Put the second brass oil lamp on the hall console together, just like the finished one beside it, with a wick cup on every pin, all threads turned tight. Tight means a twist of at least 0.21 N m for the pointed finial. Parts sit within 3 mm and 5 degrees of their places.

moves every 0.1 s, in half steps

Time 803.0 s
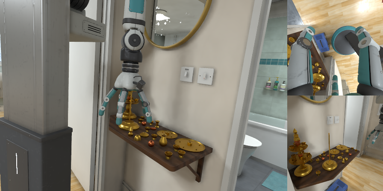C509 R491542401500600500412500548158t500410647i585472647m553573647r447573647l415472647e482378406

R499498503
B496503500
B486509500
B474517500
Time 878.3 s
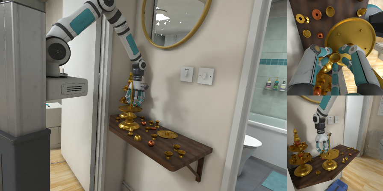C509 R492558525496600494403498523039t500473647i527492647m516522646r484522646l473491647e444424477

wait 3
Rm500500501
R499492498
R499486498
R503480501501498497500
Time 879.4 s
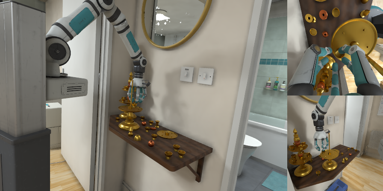C509 R495554529499600496402500520039t500473647i527492647m516522647r483523646l473491647e443423476

R528498529505494498500
R533506529505494498500
R536512528505494498500
R535520526505494498500
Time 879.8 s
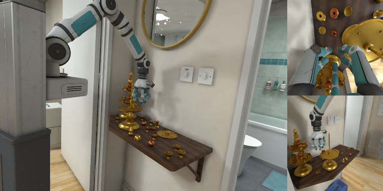C509 R502555535500600499401501516039t500473647i527492647m516522647r483523646l473491647e447427479

R535524524506494499500
R529530522
R526536519505496498500t500498500i501499500m501501500r499501501l499500500
R517540514505496496500t500495500i504498500m503504500r497504501l496499500
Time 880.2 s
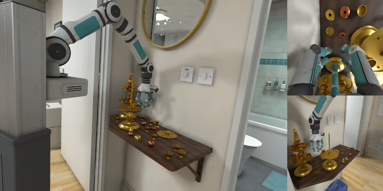C509 R509563541501600503401501512041t500472647i527491647m517523647r483523647l473491647e452434483

R511542510505496496500t500491500i508497500m505507500r495507501l492497500
R508546508505494496500t500490500i510497500m506509500r494509500l490497500
R504548505505494496500t500489500i511497500m507510500r493509500l489496500
R498548501505494496500t500489500i512496500m507510500r493510500l488496500
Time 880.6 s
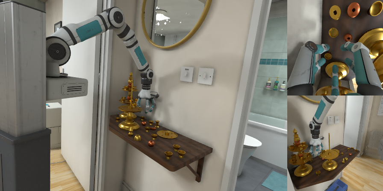C509 R510573543504600506400503508064t500460647i538488647m523532647r476532647l462488647e456440487

R496546500503494497500t500489500i512496500m507510500r493510500l488496500
R497540499504494498500t500491500i509497500m506507500l491497500
R497532499504492498500
R497522499503492497500
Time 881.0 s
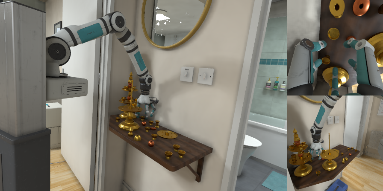C509 R510582543505600508400504503084t500449647i547485647m530540647r471540647l452485647e458444489

R498516501504492494500
R499510503504492494500
R498506501505492496500
R498504501507492495500
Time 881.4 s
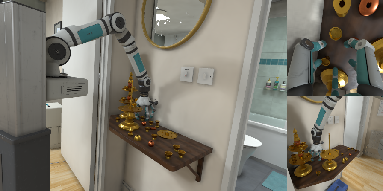C509 R510584544507599511400508497085t500449647i548484647m530541647r470541647l452484647e458445489

R499504503507492495500
R498506505507492495500
R494508507507494495500
R488510512505496498500
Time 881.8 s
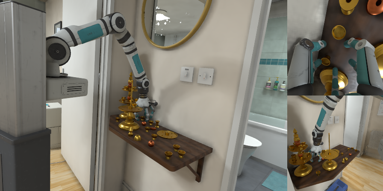C509 R509586545510598517401512492085t500449647i548484647m530541647r470541647l452484647e458445489

R483510516505496498500
hold
R496500502502498499500
hold
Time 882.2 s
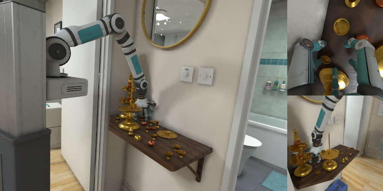C509 R507587548511598519401513490085t500449647i548484647m530541647r470541647l452484647e457446490

hold
R499502503503502503500
R497504508504506505500
R497506508504506505500
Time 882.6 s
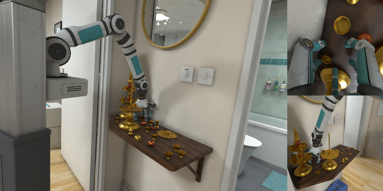C509 R507588549509597521401511493085t500449647i548484647m530541647r470541647l452484647e458446491

R499506507504504505500
R500506504504502505500
R502506504502500505500
hold
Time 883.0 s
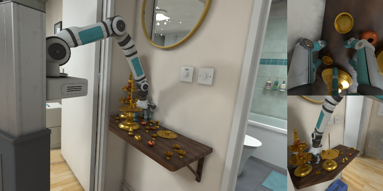C509 R507590550506597522400507494086t500449647i548484647m530541647r470541647l452484647e459448491

hold
hold
R499500498500500500500t500504500i496501500m497497500r502497500l504501500
R498498496498500501500t500507500i493502500m495494500r505494500l507502500
Rt500510500i490503500m494492500r506491500l510503500
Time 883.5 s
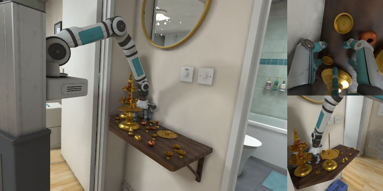C509 R507590550505598521400507494077t500454647i544486647m528538647r473537647l456485647e459449491

R498496496498500501500t500511500i489504500m493491500r507490500l500500499
R499494494496500502500t500511500i489504500m493490500r507490500l497499500
R499494494495500502500t500511500i489504500m493490500r507490500
R500496496495500502500i494502500m495494500r504495500
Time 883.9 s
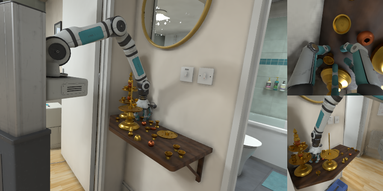C509 R507589549504598518400505494050t500467647i531490647m520527647r481526647l455485647e459449491

R500496496495500502500t500506500i494502500m496495500r504495500l499500500
R502496495494500501500t500502500i497501499m498497499r503497499l504501500
R501496493495500502500t500505498i492503497m495493497r505492497l510503498
R501496493495500502500t500502500i498501500m499498500r501499500l503501500
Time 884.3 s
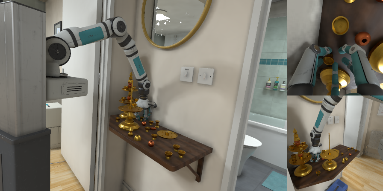C509 R507589548502599514400503494037t500472646i525492645m516521646r485521646l459486646e459449492

R501496493495500502500l504502500
R502496495495500502500t500501500i499500500m499499500r501498500l502501500
R503498492495500502500t500505498i494502497m496494497r504493497l508503498
R505498491495500502500t500504498m496495497r504494497l506502498
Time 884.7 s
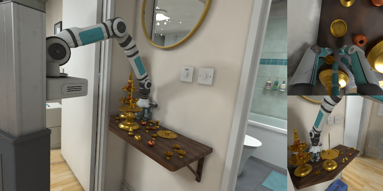C509 R508589547501599510400501494031t500475645i523493645m514519645r487519645l462488646e459450492

R505498491493500503500t500505498i493502497m496494497r505493496l508503498
R505498491493500503500t500504498i495501498m497496498l507503498
R502498490493500503500t500502500i498500500m499498500r501497499l504502499
R501498493t500494503i508497504m505507504r492507504l509503502
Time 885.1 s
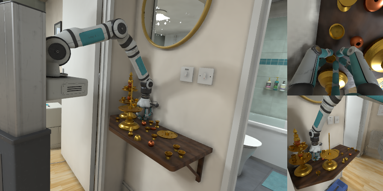C509 R509588545498600505400499494023t500478645i518494643m511515643r491516643l466489645e460452492

R500500496t500492503r490509504l511504502
Rr490509504l513505501
Rt500498500r492506502l511505499
Rt500501500i501500500m501501500r499500500l502501499
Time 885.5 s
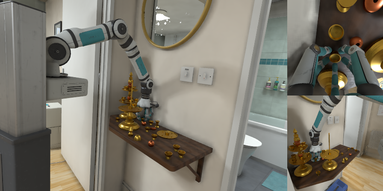C509 R509589545498600505400499494043t500471647i526491647m516522647r480525648l478493647e460452492

Rr502498500l498499500
Rt500501500r504497499l496498500
hold
Rt500504500i497501500m497497500r503497499l504501500
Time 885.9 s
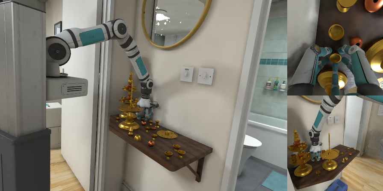C509 R509588545498600505400499494039t500472647i526492647m516522647r484523647l474492647e460452492

R497500499t500508500i493502500m495494500r504495500l507502500
R496502500t500510500i490503500m493491500r505492500l510503500
Rt500506500i495502500m496495500r503496500l506502500
Rt500502499i499501499m498497498r501498499l502501499
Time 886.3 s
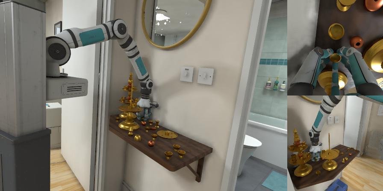C509 R508589545498600505400499494029t500478648i521493648m513519649r487519648l480493648e460452492

Rt500506496i495502496m496493495r503495496l506503496
Rt500509495i490503494m493489493r506491494l511504493
Rt500511494i487504493m491486492r508489493l514505492
Rt500510495i488504494r507490494
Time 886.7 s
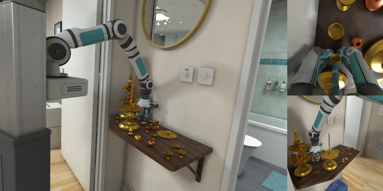C509 R508589545498600505400499494027t500479647i520494646m513518647r488518646l481494646e460452492

R501484497l512504494
R501464497m492487493
R503438492
R504416485
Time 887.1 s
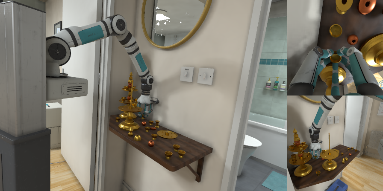C509 R509580544499600505400499494027t500479647i520494646m513518647r488518646l481493646e459447490

R496400480499500498500
R480398478501500497500
R460406478501500497500
R441416476502500495500
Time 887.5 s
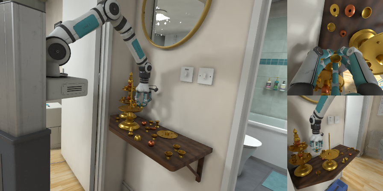C509 R503559540501600506400501494027t500479647i520494646m513518647r488518646l481493646e451432482

R426426476501502493500
R419432475501502493500
R414438474500500496500
R412444473498500496500
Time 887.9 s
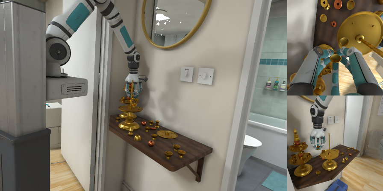C509 R488547535506600507400506495027t500479647i520494646m513518647r488518646l481493646e435417472

R412454464
R416468449498502501500
R430486430497502503500m492486492r506490495l512505494
R447506414498500505500
